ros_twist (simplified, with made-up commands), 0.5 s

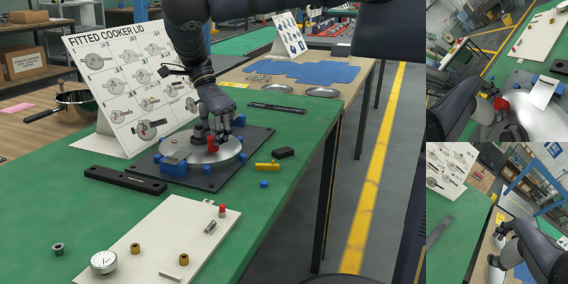R 418 -437 312, 0 0 -100, 100 0 0, 40, tips 15 19 124, 24 75 125, 6 74 125, -10 40 66, -21 39 60. L 386 262 77, 0 0 -100, 95 -31 0, 25, tips 17 -24 124, 23 -66 126, 5 -63 125, -10 -43 56, -22 -42 51. Camera -138 1005 457, 53 -75 -39, -82 -58 -1

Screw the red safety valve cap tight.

right_twist: {linear: {x: 0.000, y: 0.000, z: 0.000}, angular: {x: 0.00, y: 0.00, z: 0.00}}
right_gripper: {position: 0.041}
right_thumb: {thumb_x: 0.000, thumb_y: 0.000, thumb_z: 0.000}
right_index: {index_x: 0.000, index_y: 0.000, index_z: 0.000}
right_middle: {middle_x: 0.000, middle_y: 0.000, middle_z: 0.000}
right_ring: {ring_x: 0.000, ring_y: 0.000, ring_z: 0.000}
right_little: {little_x: 0.000, little_y: 0.000, little_z: 0.000}
left_twist: {linear: {x: 0.000, y: 0.000, z: 0.000}, angular: {x: 0.00, y: 0.00, z: 0.00}}
left_gripper: {position: 0.034}
left_thumb: {thumb_x: -0.001, thumb_y: 0.003, thumb_z: 0.000}
left_index: {index_x: 0.000, index_y: -0.009, index_z: -0.002}
left_middle: {middle_x: 0.002, middle_y: -0.016, middle_z: 0.000}
left_ring: {ring_x: 0.001, ring_y: 0.006, ring_z: 0.010}
left_little: {little_x: 0.001, little_y: 0.006, little_z: 0.011}
